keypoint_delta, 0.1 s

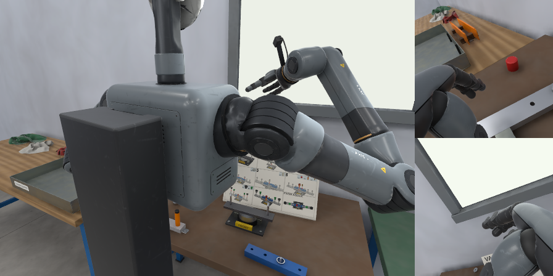R 174 81 797, -69 48 54, 63 3 77, 96, tips 17 -13 122, 29 106 124, 6 107 125, -18 107 121. L -218 545 1056, 17 95 26, 80 2 -59, 96, tips 17 13 122, 29 -106 123, 6 -107 125, -13 -40 67. Base. Camera 648, 0 31 95, 100 1 0

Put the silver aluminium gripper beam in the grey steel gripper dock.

R500500500 L500511497501500499498501496t500500500i500500500m500500500r500500501
